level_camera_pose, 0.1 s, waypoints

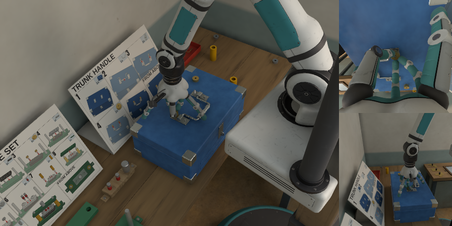R -37 1031 914, 0 100 0, 7 0 100, 15, tips 0 -15 144, 100 -33 139, 9 12 145, -9 13 145, -100 -33 139. Base. Camera 1213, -4 75 66, 100 5 0
R491758478500600500507500600015t500500500i500500500m500500500r500500500l500500500 B500500500

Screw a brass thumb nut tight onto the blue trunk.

R491758478500600500507500600031t500491503i513496490m505508502r496505502l487496490
